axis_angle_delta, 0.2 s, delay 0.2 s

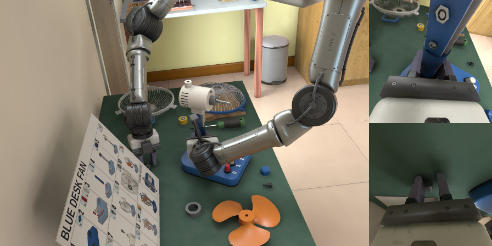R 473 -133 18, 5 10 -99, -96 29 -2, 31. L 321 -29 93, -52 -82 -26, -84 54 0, 34. Base. Camera 898 770 812, -45 -70 -55, -80 59 -9

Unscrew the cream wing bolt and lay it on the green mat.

right position: -3.8 -0.8 5.3; rotation: 0.36 -0.59 -0.72 9.3; gripper: 4.6
left position: 0.0 0.1 0.0; gripper: 0.0
base: 0.0 0.0 0.0
